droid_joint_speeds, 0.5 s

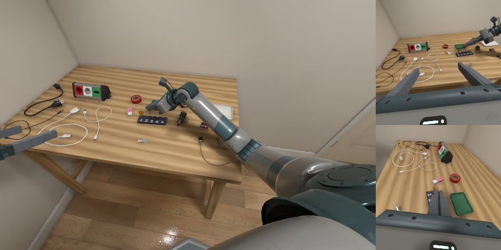R joints 33 23 -24 101 -136 66 -6, 753 -130 90, 64 50 -59, 61 -79 0, 3. L joints 26 45 -9 123 -115 69 3, 640 258 223, 67 -55 -50, -60 -80 7, 128. Torso joints 699. Camera 127 -33 623, 61 -30 -74, -44 -90 0

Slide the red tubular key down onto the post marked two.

[0.01, -0.03, -0.02, -0.05, -0.03, -0.03, -0.01, 1.00, 0.00, 0.00, 0.00, 0.00, 0.00, 0.00, 0.00, 0.00, 0.000]
